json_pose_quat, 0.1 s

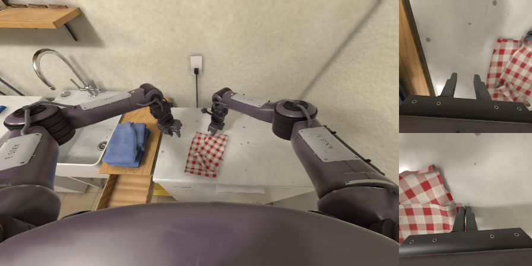R 584 -88 864, 3 4 -100, 86 -51 0, 3. L 523 133 936, 6 -14 -99, -25 -96 12, 35. Base. Head 0 56. Camera 128 1 1543, 55 0 -83, 0 -100 0
{"right": {"position": [0.584, -0.088, 0.864], "rotation": [0.012, -0.869, -0.493, -0.024], "gripper": 0.003}, "left": {"position": [0.523, 0.133, 0.936], "rotation": [0.065, 0.989, -0.125, 0.040], "gripper": 0.035}, "base": [0.000, 0.000, 0.000], "head": [0.000, 0.978]}

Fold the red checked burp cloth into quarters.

{"right": {"position": [0.581, -0.087, 0.862], "rotation": [0.012, -0.870, -0.493, -0.024], "gripper": 0.005}}
